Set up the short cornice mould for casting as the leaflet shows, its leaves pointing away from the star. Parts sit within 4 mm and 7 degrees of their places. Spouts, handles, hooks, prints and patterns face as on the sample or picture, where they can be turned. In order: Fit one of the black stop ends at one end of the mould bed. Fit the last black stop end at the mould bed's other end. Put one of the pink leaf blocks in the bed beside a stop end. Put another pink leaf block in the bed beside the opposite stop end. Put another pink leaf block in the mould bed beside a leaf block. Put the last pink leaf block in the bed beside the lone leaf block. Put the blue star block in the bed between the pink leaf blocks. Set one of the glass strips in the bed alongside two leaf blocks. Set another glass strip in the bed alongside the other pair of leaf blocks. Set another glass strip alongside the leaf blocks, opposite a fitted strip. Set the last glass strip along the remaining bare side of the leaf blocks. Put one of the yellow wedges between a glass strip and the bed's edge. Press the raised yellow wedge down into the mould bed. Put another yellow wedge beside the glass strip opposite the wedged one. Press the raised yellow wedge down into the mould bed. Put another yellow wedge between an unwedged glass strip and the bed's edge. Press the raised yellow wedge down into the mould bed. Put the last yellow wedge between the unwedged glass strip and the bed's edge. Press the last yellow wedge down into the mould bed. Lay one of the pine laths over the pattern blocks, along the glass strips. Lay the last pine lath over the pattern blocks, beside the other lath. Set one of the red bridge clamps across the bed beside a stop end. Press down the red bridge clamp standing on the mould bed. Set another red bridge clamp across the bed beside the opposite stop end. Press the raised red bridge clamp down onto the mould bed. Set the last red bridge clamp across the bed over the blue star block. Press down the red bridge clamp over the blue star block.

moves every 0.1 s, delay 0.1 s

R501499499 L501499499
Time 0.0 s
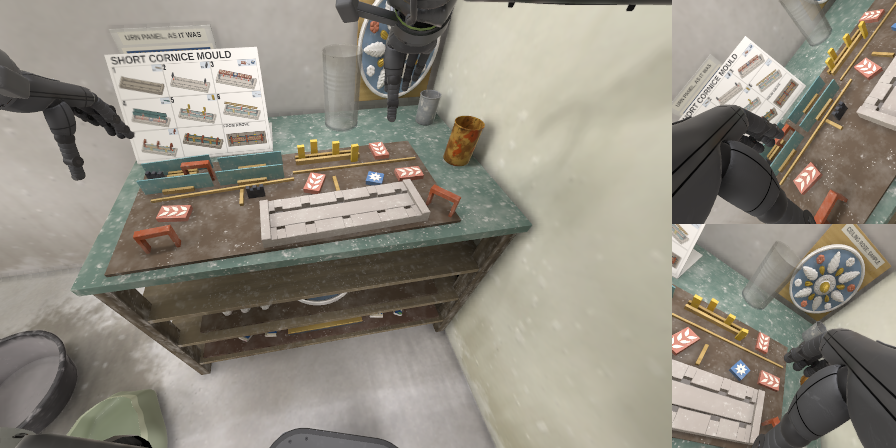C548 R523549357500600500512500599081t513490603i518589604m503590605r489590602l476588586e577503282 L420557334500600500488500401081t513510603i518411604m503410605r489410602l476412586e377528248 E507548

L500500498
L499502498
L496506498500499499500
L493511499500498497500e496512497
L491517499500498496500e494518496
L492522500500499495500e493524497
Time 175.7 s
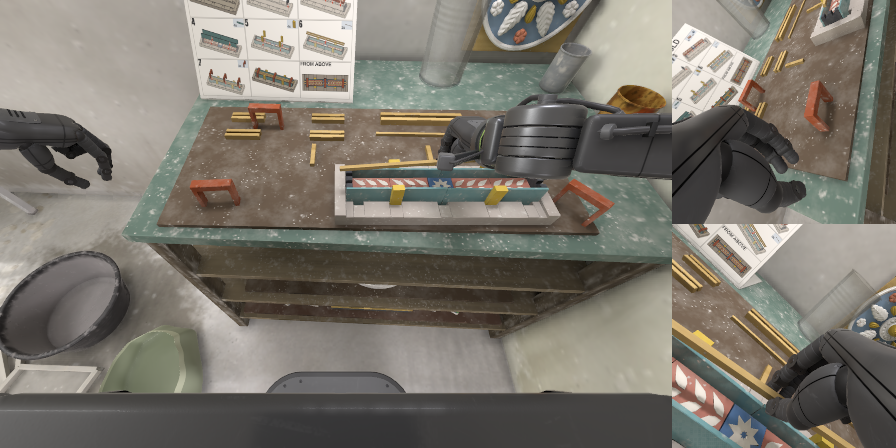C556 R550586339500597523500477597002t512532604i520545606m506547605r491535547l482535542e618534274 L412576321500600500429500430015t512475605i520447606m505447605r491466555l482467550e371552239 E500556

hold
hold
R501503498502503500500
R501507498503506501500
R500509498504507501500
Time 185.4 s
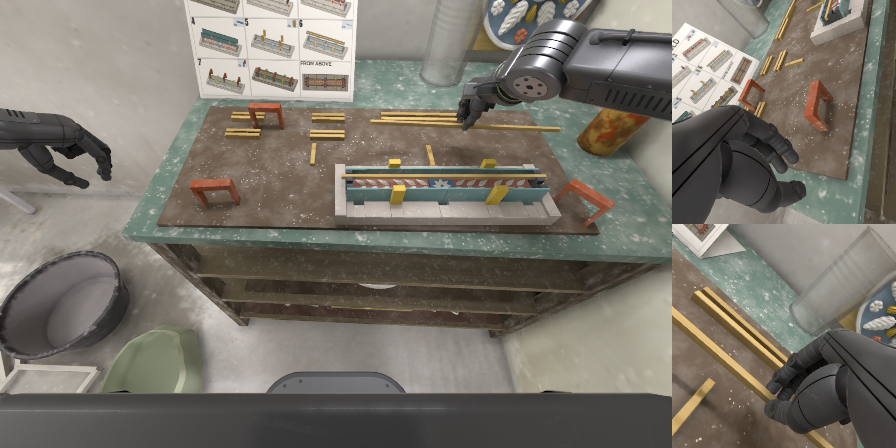C556 R566588368500600508502492600002t513530604i520545605m506544605r492534549l482533544e613533282 L412576321500600500429500430015t512475605i520447606m505447605r491466555l482467550e372552239 E500556

R474492439507499500500e514500479
R475494440507499501500e510501483
R478498448506499501500
R484505460504499501500
R490507474502499500500
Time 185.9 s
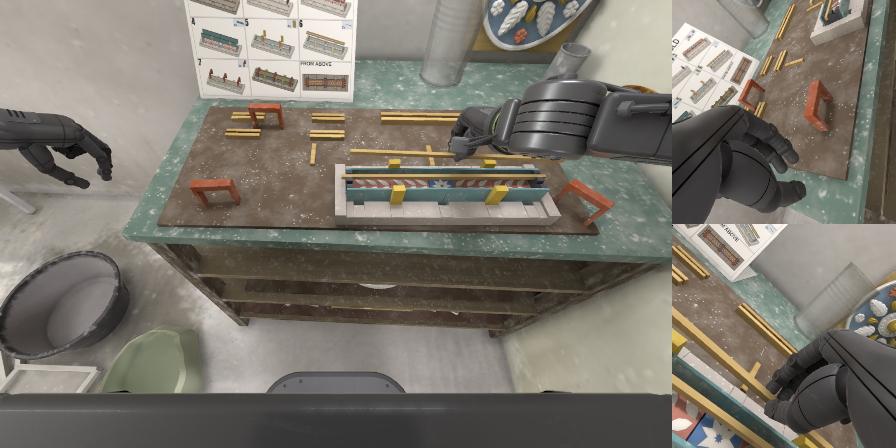C556 R554584341500598520501480598002t513530604i520545605m506544605r492535548l482534543e619533272 L412576321500600500429500430015t512475605i520447606m505447605r491466555l482467550e372552239 E500556

R495506487
hold
hold
hold
R500505499503500498500
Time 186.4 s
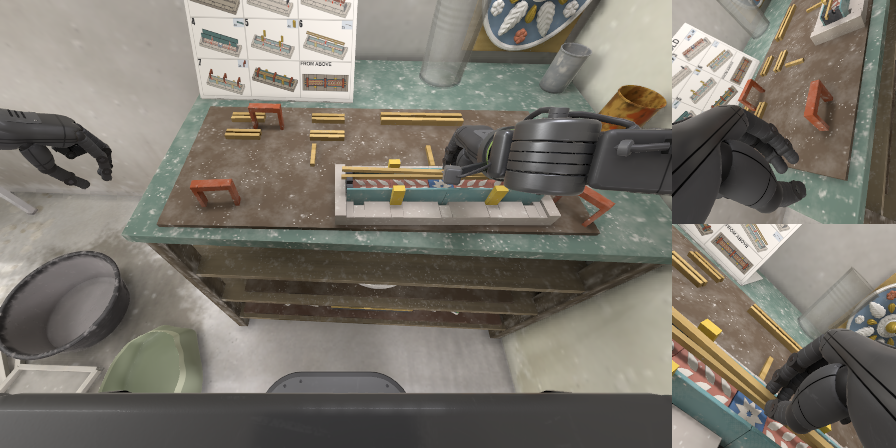C556 R551586335500597522500478597002t513530604i520545605m506544605r492535548l482534543e620535272 L412576321500600500429500430015t512475605i520447606m505447605r491466555l482467550e372552239 E500556

R499510499505500496500
R499512499
R499509499
hold
R501502499
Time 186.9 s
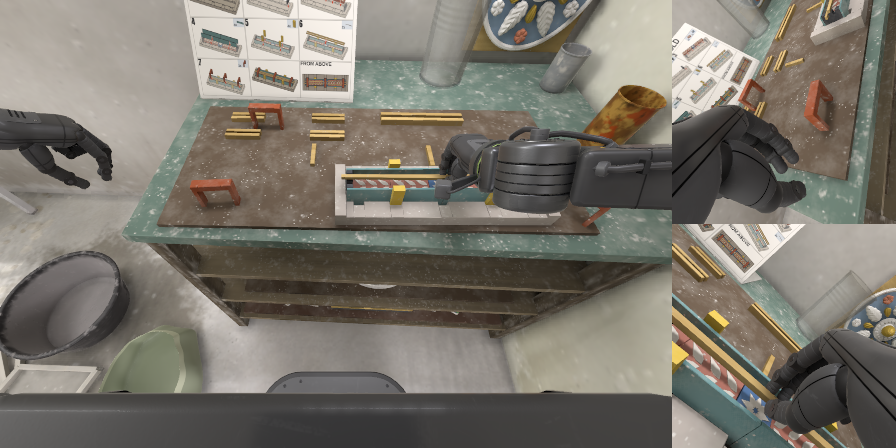C556 R550590335504596526500474596002t513530604i520545605m506544605r492535548l482534543e619536274 L412576321500600500429500430015t512475605i520447606m505447605r491466555l482467550e372552239 E500556

hold
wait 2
R501500500500499500500
R501500501501498501500t502513496m499492496r500501499l500501499
hold
hold
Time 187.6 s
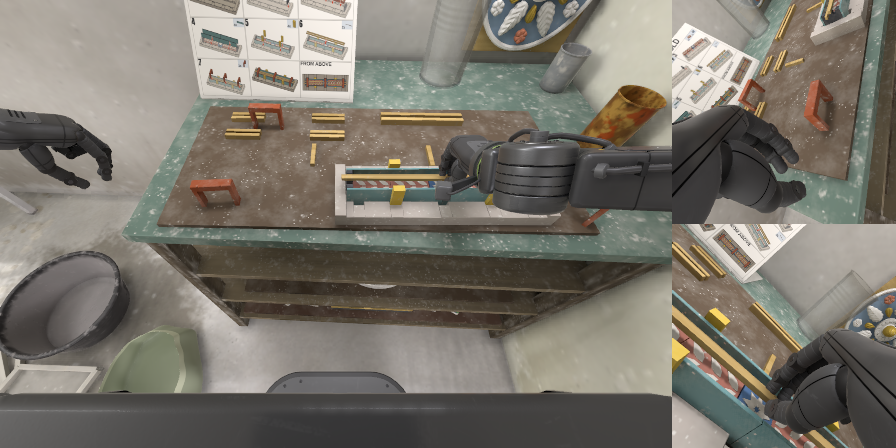C556 R551591335503596527499474596002t513530604i520545605m506544605r492535547l482534543e619537274 L412576321500600500429500430015t512475605i520447606m505447605r491466555l482467550e372552239 E500556

R501500499500499500500
hold
hold
R500499499499498500500
R500498499499496501500
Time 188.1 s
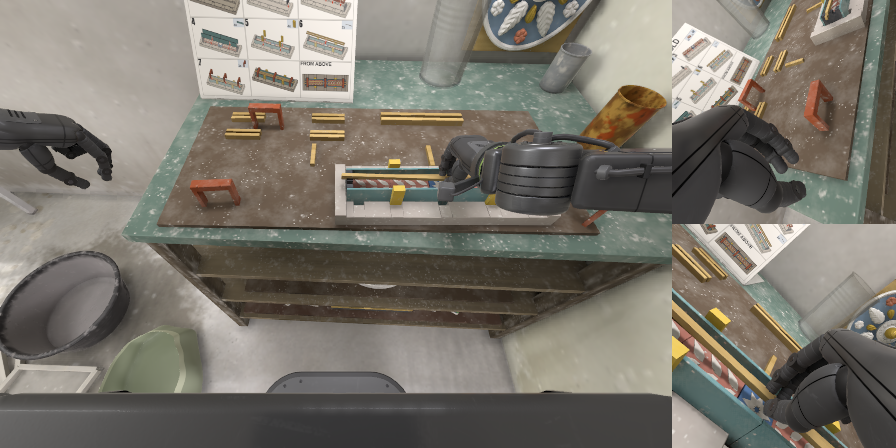C556 R551591335503596527497473596002t514530604i520545605m506544605r492535547l482535543e620537273 L412576321500600500429500430015t512475605i520447606m505447605r491466555l482467550e372552239 E500556

R500498499499496501500
hold
R501499499500499500500
hold
hold
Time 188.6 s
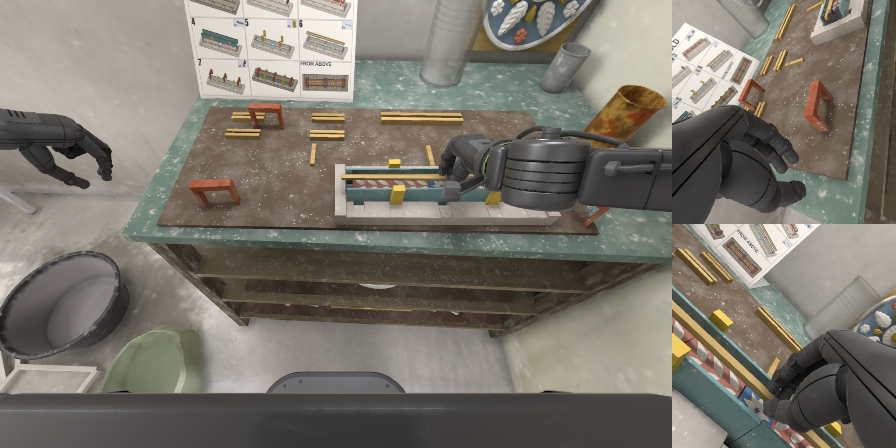C556 R551590335501597526494474596002t514530604i520545605m506544605r492535547l482535543e620537272 L412576321500600500429500430015t512475605i520447606m505447605r491466555l482467550e372552239 E500556

R501502499500499500500
R501504499499499501500
R501506499499499501500
R500505499
R500503498498500500500
R500502498495500500500
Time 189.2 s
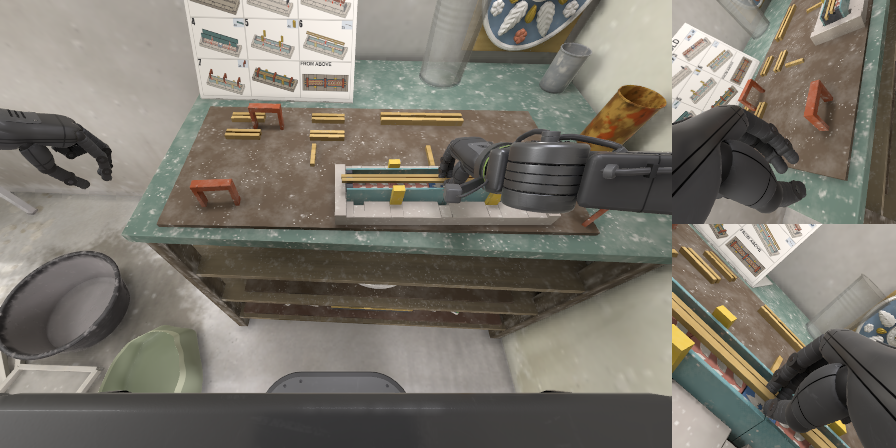C556 R551592335500597525493475597002t514530604i520545605m506544605r492535547l482535543e621538271 L412576321500600500429500430015t512475605i520447606m505447605r491466555l482467550e371552239 E500556

R501502500491500500500e496491504
R501501501487500500500
R501501502486500500500
R500500502486500500500
R500499501490500500500
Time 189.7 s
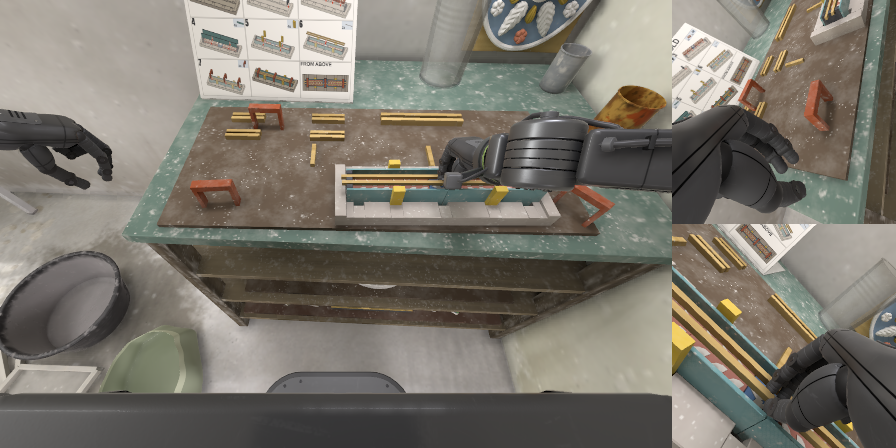C556 R551593335500599511493489599002t514530604i520545606m506544605r492535547l482535543e619535273 L412577321500600500429500430015t512475605i520447606m505447605r491466555l482467550e372552239 E500556

hold
hold
hold
hold
R500500500t500510497i499496499m498494497
R500501500t500503499i500499499m499498499
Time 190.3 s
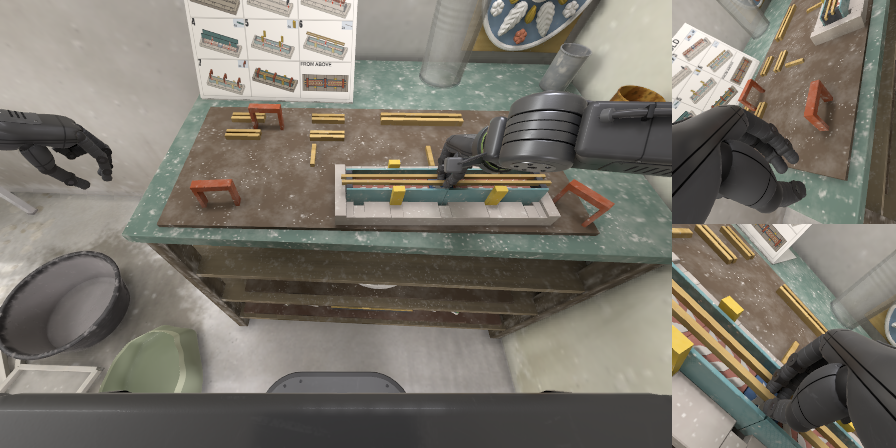C556 R551593335500600502493498600002t514530605i520545606m506544605r492535547l482535543e618534274 L412576321500600500429500430015t512475605i520447606m505447605r491466555l482467550e372552239 E500556

Rt500499500i500501500m500501500
R501500499t500499500i500501500
Rt500498500i500502500m501502500
R501499499t500497500i500502500m501503500
R500492499t500494500i500506500m501507500r500500501l500500501
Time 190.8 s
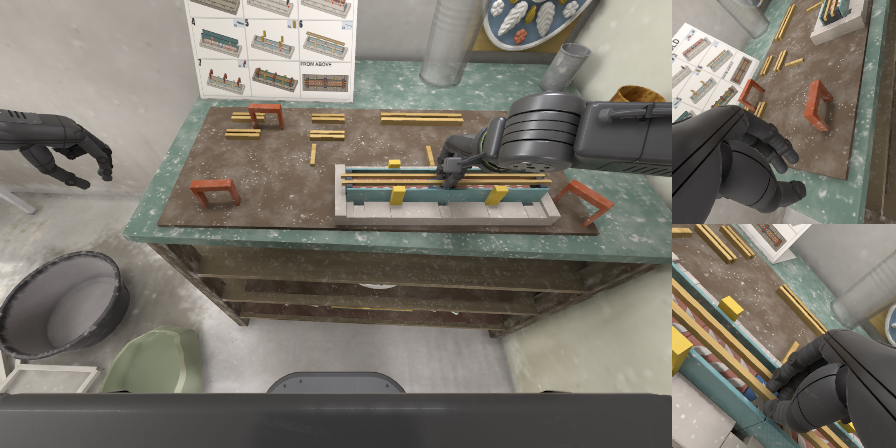C556 R551593335500600502493498600004t514529605i520547606m506545606r492535547l482535543e618534275 L412576321500600500429500430015t512475605i520447606m505447605r491466555l482467550e372552239 E500556

R500485499t499494500i500506500m500508500r500498503
R500481499t499495500i499504500m499507500r500499505l501498504
R501481499t499500500i500501500m499502500l500499503
R501487499t499503500i500499500r500500502l501499505
R501493499m499498500r500500503l500499503
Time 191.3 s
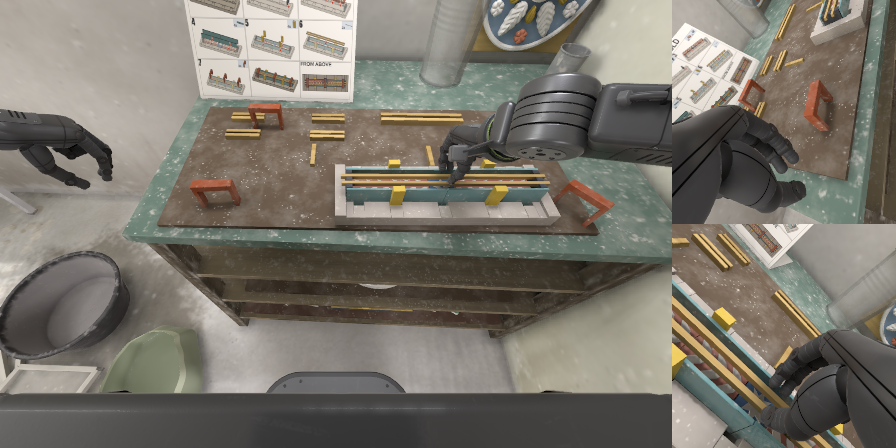C556 R551588335500600502493498600017t513524604i520553606m506554605r492534551l482534546e618532273 L412576321500600500429500430015t512475605i520447606m505447605r491466555l482467550e372552239 E500556

Rt500502500l500499503
Rm500499500r500500503
hold
R502500499500499500500t500497500i500503500m500503500
R510499498500497500500t500492500i500509500m500509500
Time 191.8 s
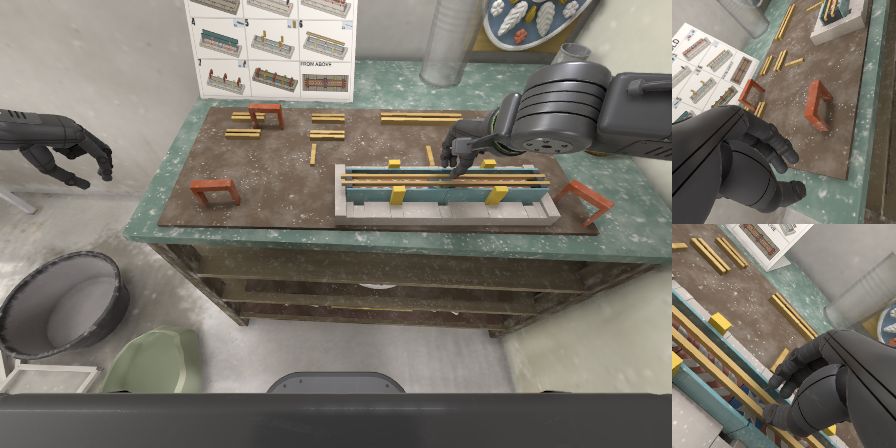C556 R551586335500600502493498600013t513526604i520552606m505552605r492534555l482533550e618531273 L412576321500600500429500430015t512475605i520447606m505447605r491466555l482467550e372552239 E500556

R522499497500494500500t500487500i500514500m500514500e514509478
R538498495500491500500t500483500i500517500m500517500e521516463
R550498493500487500500t500482500i500518500m500518500
R557498492500485500500t500481500i500518500m500518500
R560498492499484500500t500483499i500516499m500518500
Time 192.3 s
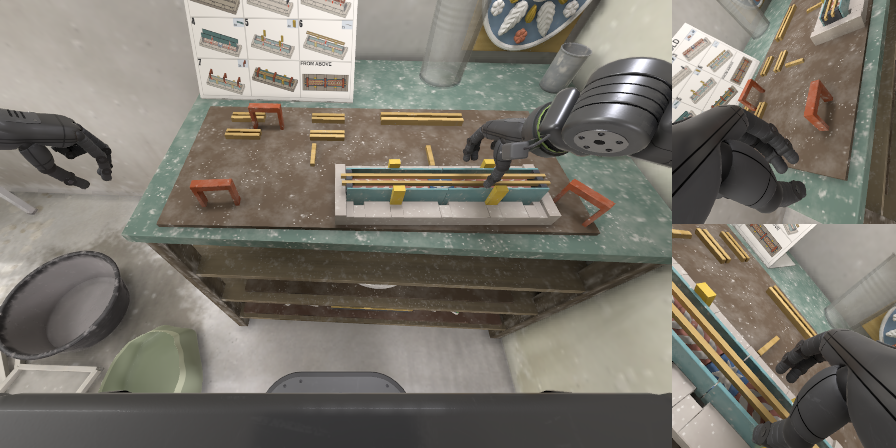C556 R565585334500600502480498598055t512506605i520574606m505574606r492534555l482533550e625537262 L412576321500600500429500430015t512475605i520447606m505447605r491466555l482467550e372552239 E500556

R561498492499484500500t500487499
R561498492499484500500i500506499
R561498492500484499500
R561498492500484499500
R559500492500484499500
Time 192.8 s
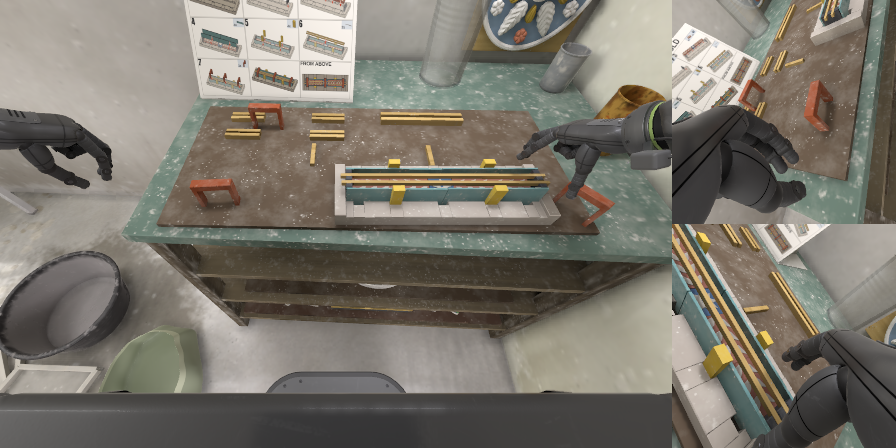C556 R591585330499600501457499590081t512490604i520588605m505589605r492534555l482533550e630550242 L412576321500600500429500430015t512475605i520447606m505447605r491466555l482467550e371552239 E500556

R555502493499485499500
R543506494500488499500
R530509496500492499500
R516508497
hold
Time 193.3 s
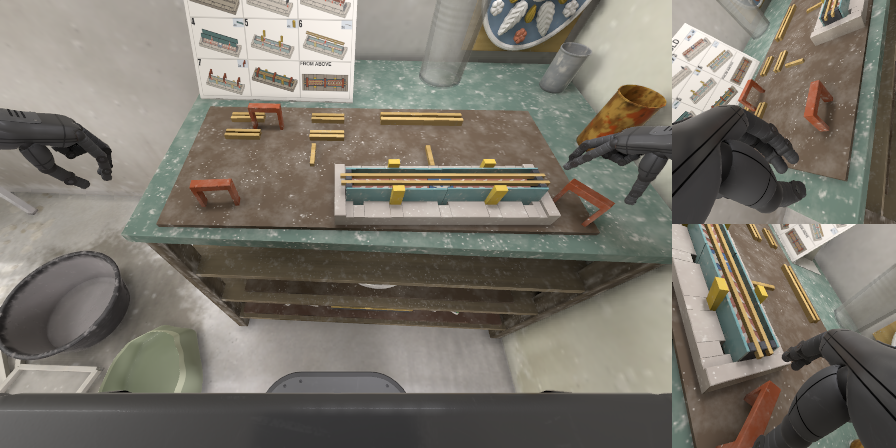C556 R611587328499600500441499581081t512490603i520588605m505589605r492534555l482533550e630553237 L412576321500600500429500430015t512475605i520447606m505447605r491466555l482467550e371552239 E500556

hold
R500499500500500499500
hold
R500500499
R499507499
R499514499
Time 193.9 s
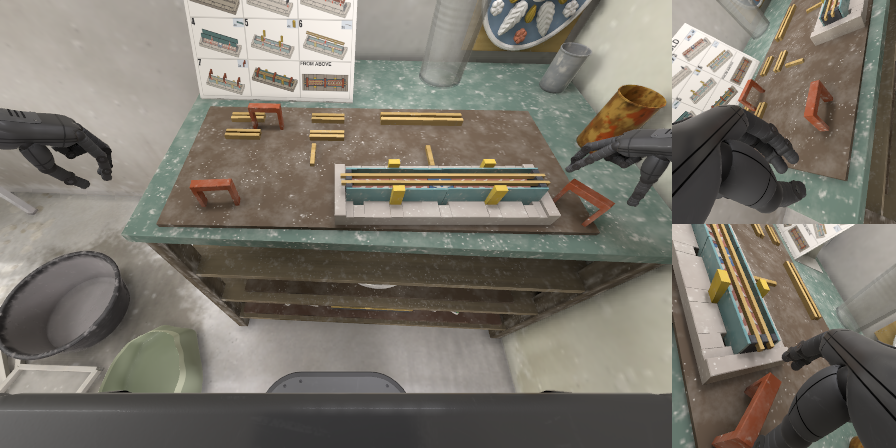C556 R612588328500600500441500581081t512490603i520588605m505589605r492534555l482533550e630553237 L412576321500600500429500430015t512475605i520447606m505447605r491466555l482467550e371552239 E500556

R500518499
R500518499500499499500
R500512499
hold
hold
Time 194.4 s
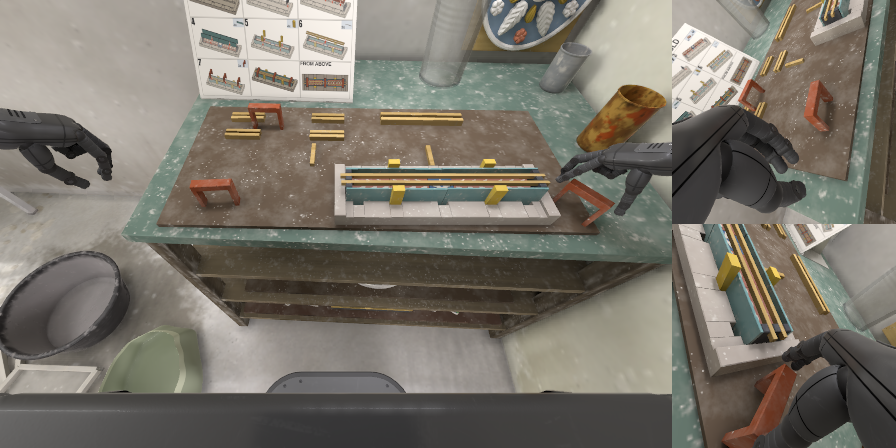C556 R612594328501600500440501580081t512490603i520588605m505589605r492534555l482533550e630554237 L412576321500600500429500430015t512475605i520447606m505447605r491466555l482467550e371552239 E500556

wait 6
Rt500508501i499495501m500496500
hold
Rt500507501i500495501m500496500
Rt500505500i500496500m500496500
Rt500505500i500496500m500495500
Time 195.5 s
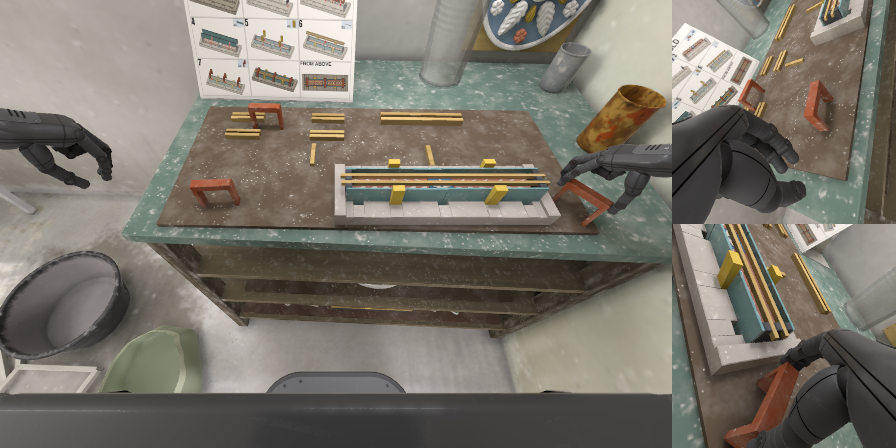C556 R612595328501600500440501580074t513498605i520583606m505585605r492534555l482533550e630554237 L412576321500600500429500430015t512475605i520447606m505447605r491466555l482467550e371552239 E500556

Rt500502500i500499500
Rt500499500i500502500m500495500
Rt500505500i500498500m500499500
Rt500514501i500494501m500496500r500500499l501500499
Rt501522500i499490501m500493500r500500497l501500498
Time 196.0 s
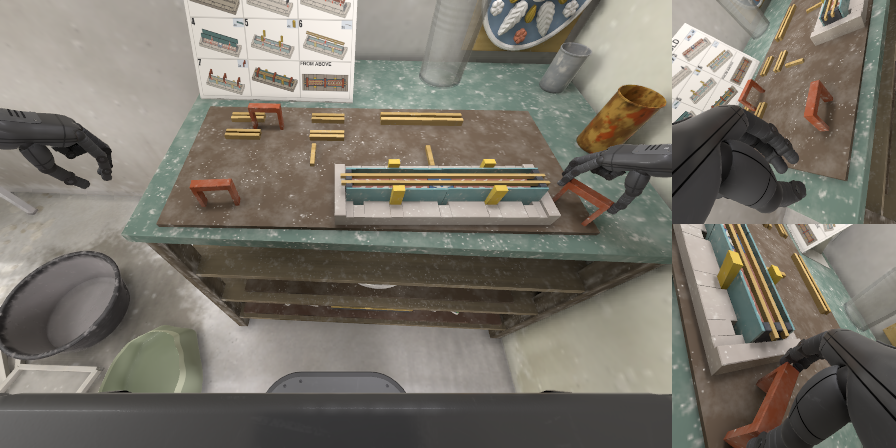C556 R612595328501600500440501580069t513500604i520581606m505581605r492534555l482533550e630554237 L412576321500600500429500430015t512475605i520447606m505447605r491466555l482467550e371552239 E500556

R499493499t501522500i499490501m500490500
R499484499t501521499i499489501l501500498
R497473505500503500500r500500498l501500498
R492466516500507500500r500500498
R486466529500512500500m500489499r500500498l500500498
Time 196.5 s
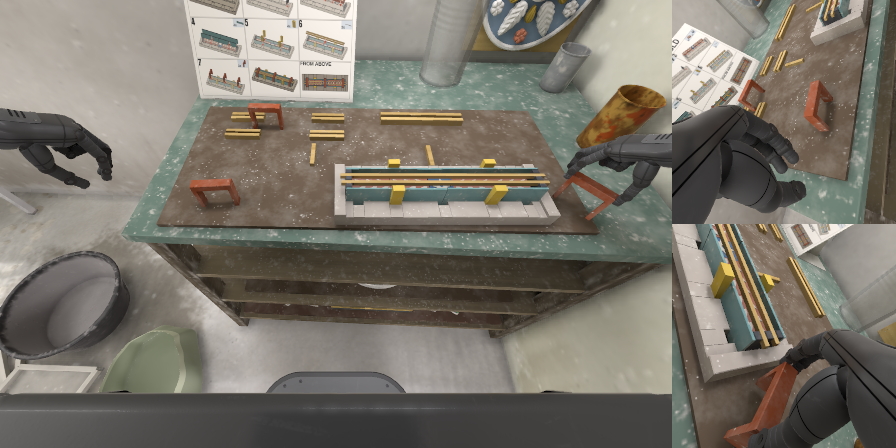C556 R612589329501600500442501581066t513502605i520581606m505581605r492534551l483533547e630553237 L412576321500600500429500430015t512475605i520447606m505447605r491466555l482467550e371552239 E500556

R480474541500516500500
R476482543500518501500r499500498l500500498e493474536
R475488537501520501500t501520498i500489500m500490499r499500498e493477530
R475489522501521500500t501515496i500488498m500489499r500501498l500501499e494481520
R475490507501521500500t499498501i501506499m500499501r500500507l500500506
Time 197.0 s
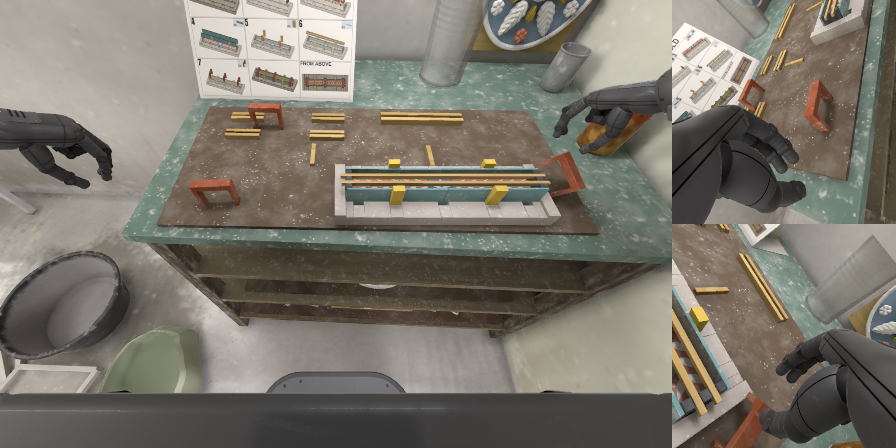C556 R603579345500600499464501593033t514523603i519569606m505569604r492534549l482533544e629543251 L412576321500600500429500430015t512475605i520447606m505447605r491466555l482467550e371552239 E500556

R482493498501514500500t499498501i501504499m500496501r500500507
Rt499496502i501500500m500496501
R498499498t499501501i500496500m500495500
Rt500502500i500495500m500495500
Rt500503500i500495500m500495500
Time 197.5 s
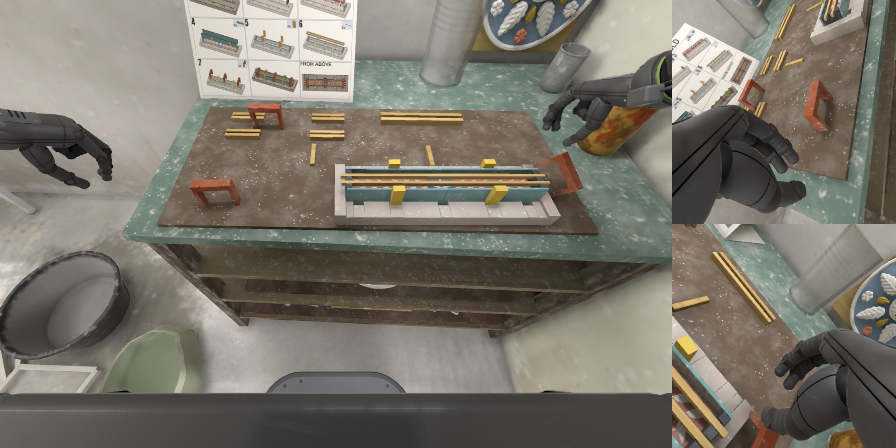C556 R597577346500600500479500598028t513524604i520567605m505562605r492534555l482533550e628541253 L412576321500600500429500430015t512475605i520447606m505447605r491466555l482467550e371552239 E500556

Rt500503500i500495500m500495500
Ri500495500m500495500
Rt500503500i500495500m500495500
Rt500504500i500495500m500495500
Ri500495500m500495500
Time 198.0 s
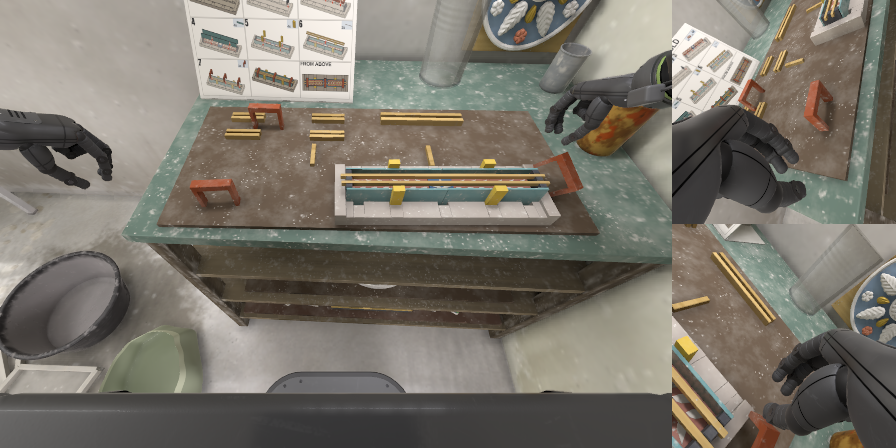C556 R597577346500600500479500598016t513528604i520559605m505554605r492534555l482533550e628541253 L412576321500600500429500430015t512475605i520447606m505447605r491466555l482467550e371552239 E500556

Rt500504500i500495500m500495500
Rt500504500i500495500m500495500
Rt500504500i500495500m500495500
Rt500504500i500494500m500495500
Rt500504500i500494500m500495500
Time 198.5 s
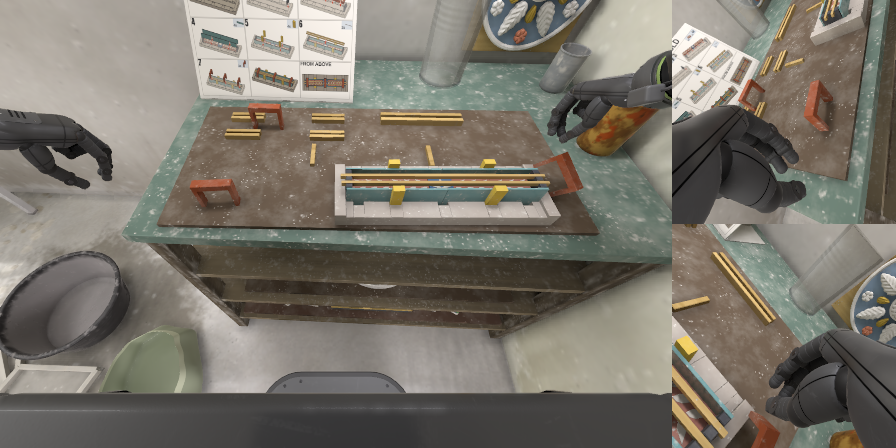C556 R597577346500600500479500598003t513534605i520552606m505546605r492534555l482533550e628541253 L412576321500600500429500430015t512475605i520447606m505447605r491466555l482467550e371552239 E500556

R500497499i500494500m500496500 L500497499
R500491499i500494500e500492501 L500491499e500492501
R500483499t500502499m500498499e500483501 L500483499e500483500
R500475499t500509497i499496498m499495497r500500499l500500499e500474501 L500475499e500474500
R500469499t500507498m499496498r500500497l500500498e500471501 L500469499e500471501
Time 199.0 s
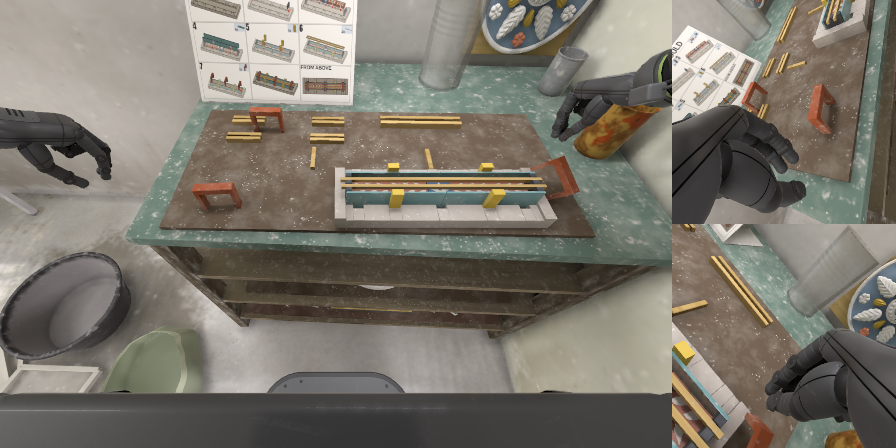C556 R597577346500600500479500598000t513536605i520544606m506543606r492534555l482533550e628542253 L412576321500600500429500430015t512475605i520447606m505447605r491466555l482467550e371553239 E500556

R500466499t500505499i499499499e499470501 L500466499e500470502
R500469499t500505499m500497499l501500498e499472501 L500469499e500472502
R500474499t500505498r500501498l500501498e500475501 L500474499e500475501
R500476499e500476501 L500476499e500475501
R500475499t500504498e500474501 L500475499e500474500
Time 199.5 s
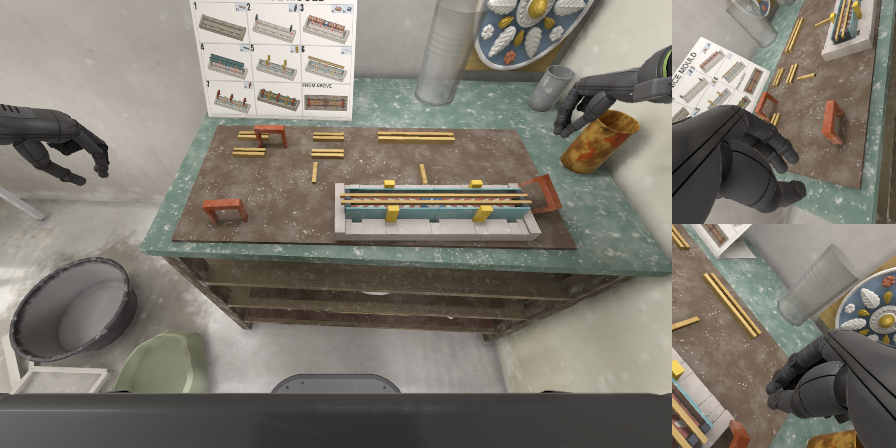C556 R597576346500600500479500598000t513537605i520545605m505543606r492534552l482533547e628540253 L412574321500600500429500430015t512475605i520447606m505447605r491466555l482467550e371551239 E500556

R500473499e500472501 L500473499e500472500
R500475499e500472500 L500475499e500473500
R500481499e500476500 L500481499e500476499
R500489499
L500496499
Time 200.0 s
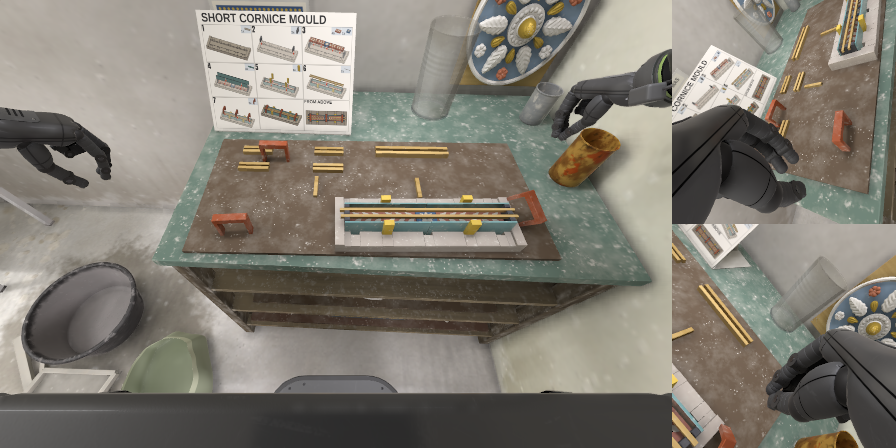C556 R597577346500600500479500598000t513537604i520545605m505542606r492535551l482534547e628542253 L412576321500600500429500430015t512475605i520447606m505447605r491466555l482467550e371553239 E500556

hold
hold
R501502498501494498500t500503499i500500499m500499499
R502506497501487496500t500494500i500506500m500507499r500500501l500500501
R503510496502481495500t500485500i501511500m500511499r500500502l501499502
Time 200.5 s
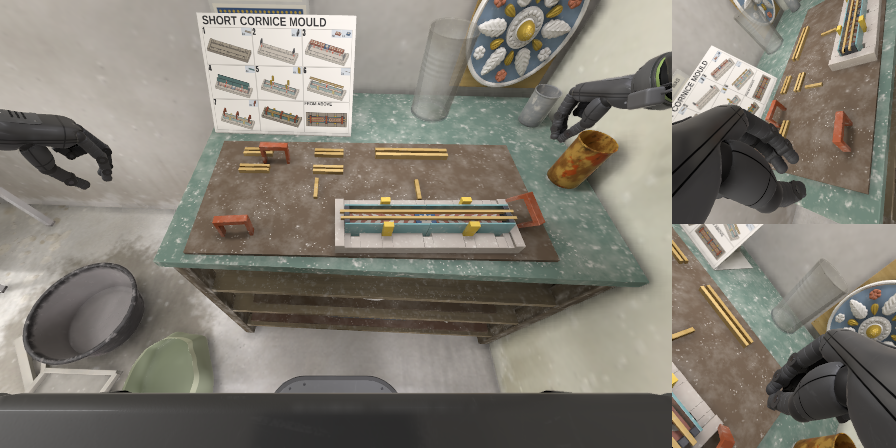C556 R597578346501600500475500597000t513537604i520545605m505543606r492535551l482534547e628541253 L412576321500600500429500430015t512475605i520447606m505447605r491466555l482467550e371552239 E500556

R504511496502479495500t500482500i500514500m500515500l501499503
R504511496503479495500m500512500r500500502
R504511496503479495500i500506500r500500502
R504511496503479495500m500503500l500500501
R504511495503479495500
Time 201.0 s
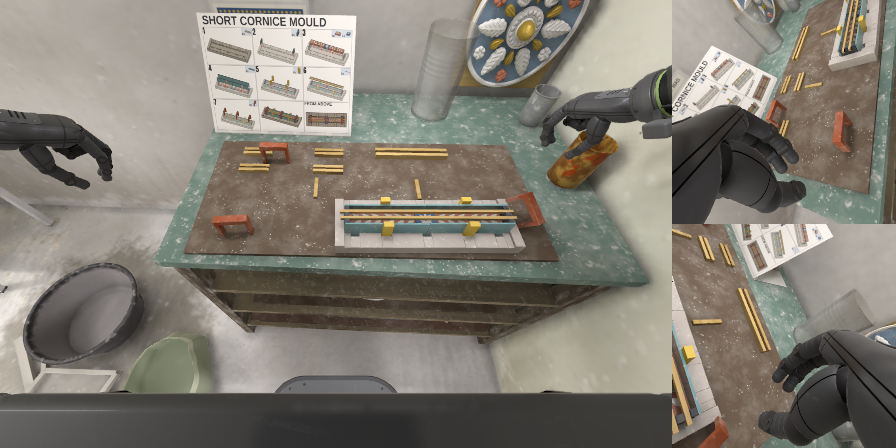C556 R599583344508600505449500586027t513519604i520559605m505559605r492535554l482533550e628543252 L412576321500600500429500430015t512475605i520447606m505447605r491466555l482467550e371552239 E500556

R504511495504479495500r500499501
R504512495504479496500
R504512495505479496500
R504512495505479496500
R504511495505479497500
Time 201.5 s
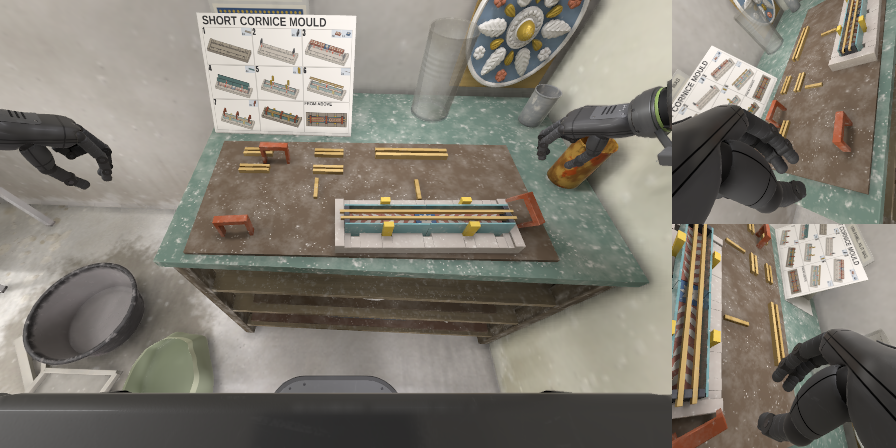C556 R601588343512598514424500565029t513518604i520560605m505560605r492534556l482533550e629545251 L412576321500600500429500430015t512475605i520447606m505447605r491466555l482467550e371552239 E500556

R504511495505479497500
R505511496505479497500
R505511496505479497500
R505511496505479498500
R505511495506479498500
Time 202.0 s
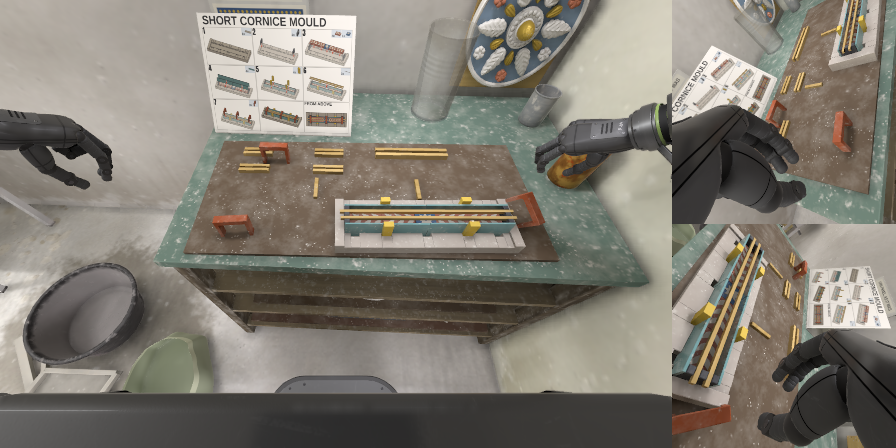C556 R603593342510596525407500538029t513518604i520560605m505560605r492534556l482533550e629547251 L412576321500600500429500430015t512475605i520447606m505447605r491466555l482467550e371552239 E500556

R505512495506479499500
R505511495506479499500
R505512495506479499500e497498508
R505512496506479500500
R505511496506479500500
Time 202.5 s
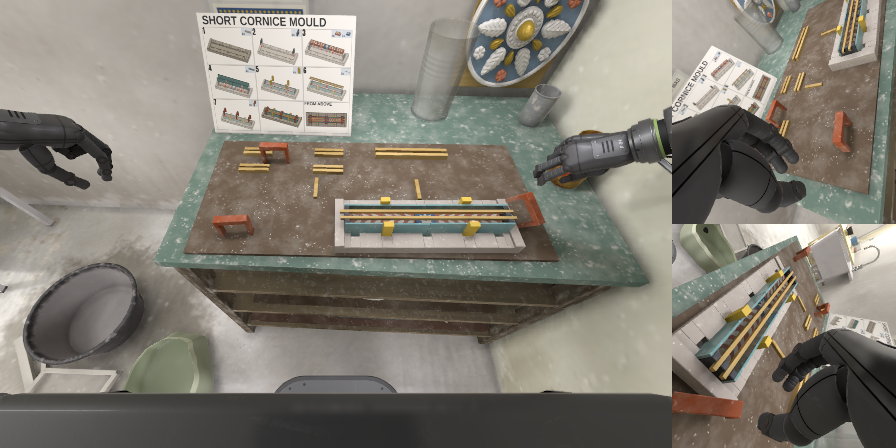C556 R605599340501593536400500503029t513518604i520560605m505560605r492534556l482533550e628547253 L412576321500600500429500430015t512475605i520447606m505447605r491466555l482467550e371552239 E500556

R505512496506479500500
R506513496506479501500
R506514496506479501500
R505515496505481501500
R504515496504484501500
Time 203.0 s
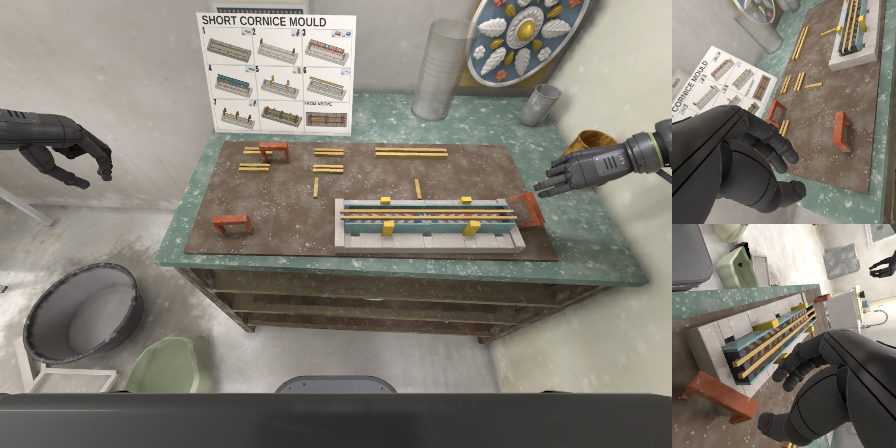C556 R607605339487589543404500471029t513518604i520560605m505560605r492534556l482533550e627548258 L412576321500600500429500430015t512475605i520447606m505447605r491466555l482467550e371552239 E500556

R502510497502490501500
hold
hold
hold
R500507499500499500500
R501514499
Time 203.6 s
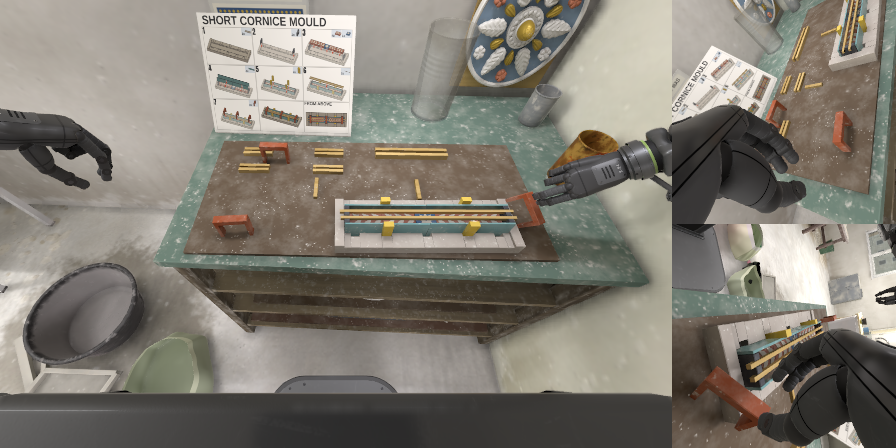C556 R607609338481588543408500460029t513518604i520560605m505560605r492534556l482533550e626549261 L412576321500600500429500430015t512475605i520447606m505447605r491466555l482467550e371552239 E500556

R501521499
R501522499
R500521499501499499500
R500518498
R500511499
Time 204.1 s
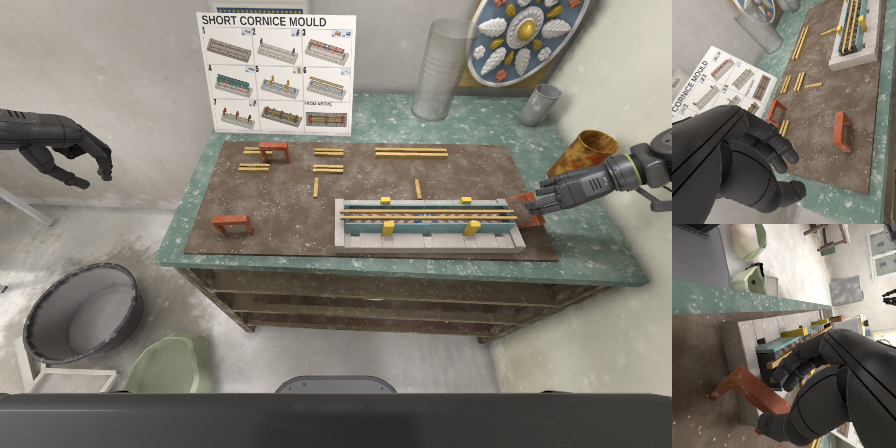C556 R608616338480588543409500459029t513518604i520560605m505560605r492534556l482533550e625551264 L412576321500600500429500430015t512475605i520447606m505447605r491466555l482467550e371552239 E500556

hold
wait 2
Rt500502500i500498500m500498500
Rt500505500i500496500m500496500
Rm500495500
Rt499504500i500496500m500495500
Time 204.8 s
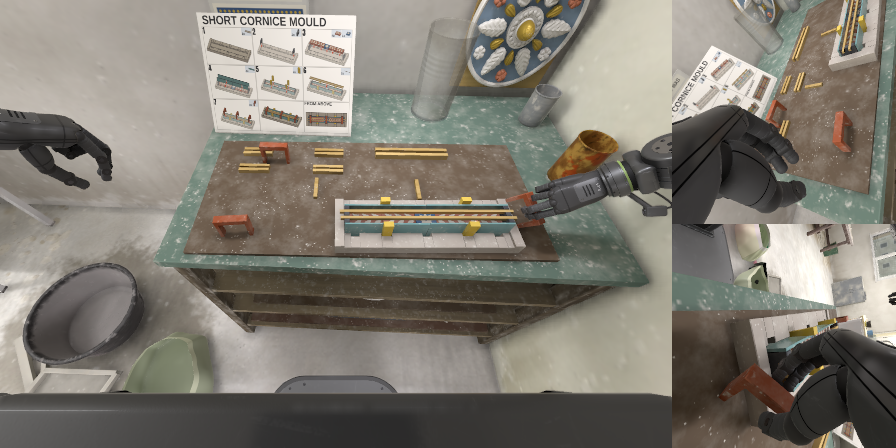C556 R608620338481588544409501459026t513520604i520558605m505558605r492534556l482533550e625552264 L412576321500600500429500430015t512475605i520447606m505447605r491466555l482467550e371552239 E500556

Rt499504500i500496500m500495500
Ri500496500m500495500
Rt500503500i500496500m500495500
Rt500499500i500496500m500501500
Ri500497500m500501500
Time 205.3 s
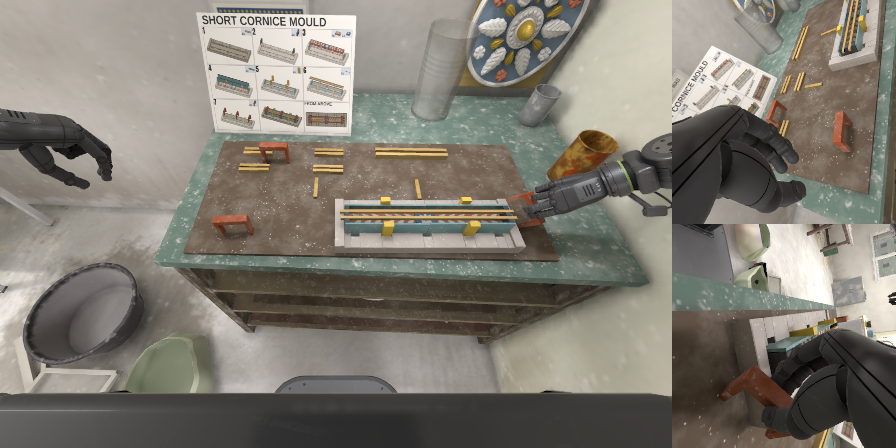C556 R608620338481588544409501459016t512524605i520553605m505552606r492534556l482533550e625552264 L412576321500600500429500430015t512475605i520447606m505447605r491466555l482467550e371552239 E500556

Rt501508498i499498499m500496498r500500499l500500499
Rt502517495i499495498m499492497r500500497l500500498
Rt502522493i498493497m499490496
R500498499t502519493i498492497l501500498
R500489499i498491497m500490496r500500498l501501498
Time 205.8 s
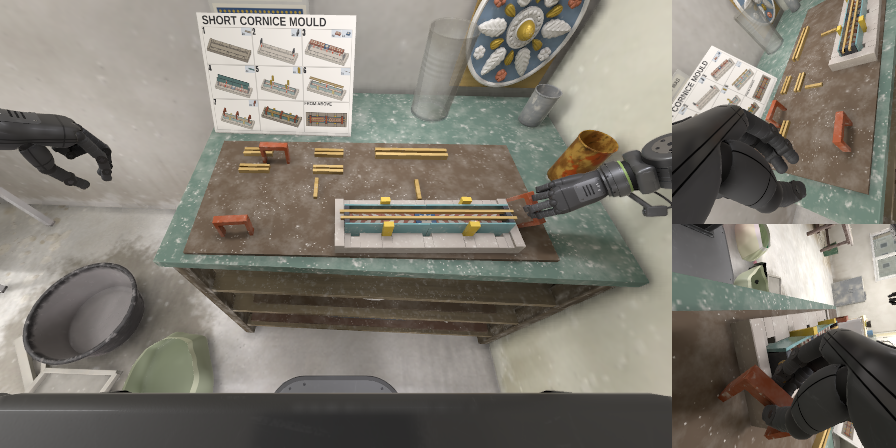C556 R608620338481588544409501459013t513526604i520552605m505551605r492534553l482533549e625552264 L412576321500600500429500430015t512475605i520447606m505447605r491466555l482467550e371552239 E500556

R499478499500501500500i499491497r500500498
R496466499498503499500t501517494r500500498l500500498
R492461498495505498500
R487466498491508497500r500500498l500500498
R483476499488511496500
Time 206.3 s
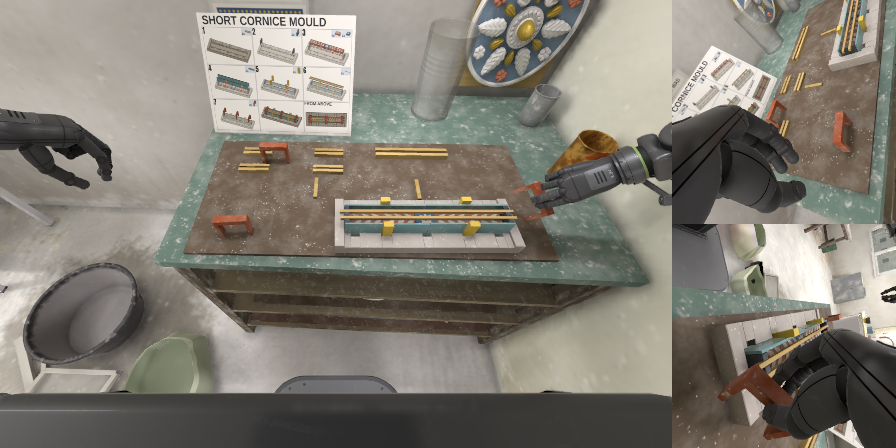C556 R607610338483589542408501461013t513526604i520552605m506551605r492534551l482533546e626550261 L412576321500600500429500430015t512475605i520447606m505447605r491466555l482467550e371552239 E500556

R480486499485513495500
R479491499485514496500r500501498l500501498
R479495499485514497500
R480496499485514498500
R480498498484513498500e494492513
